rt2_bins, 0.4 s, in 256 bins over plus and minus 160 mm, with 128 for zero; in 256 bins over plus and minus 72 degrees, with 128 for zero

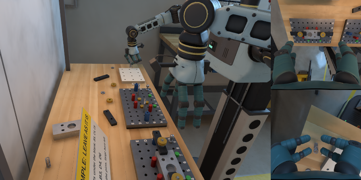R 355 -530 20, -13 -5 -99, -40 92 0, 21, tips 19 -19 110, 19 18 109, -19 19 109, -19 -18 109. L 402 299 251, 0 0 -100, 0 -100 0, 112, tips 19 66 131, 19 -66 131, -19 -66 131, -19 66 131. Base. Camera 605 666 516, -20 -84 -50, -98 18 9

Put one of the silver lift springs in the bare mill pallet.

0 128 128 128 128 128 128 230 128 133 128 128 124 128 128 124 128 128 132 128 128 128 128 128 128 128 0 128 128 128 128 128 128 128 128 128 128 128 128 128 128 128
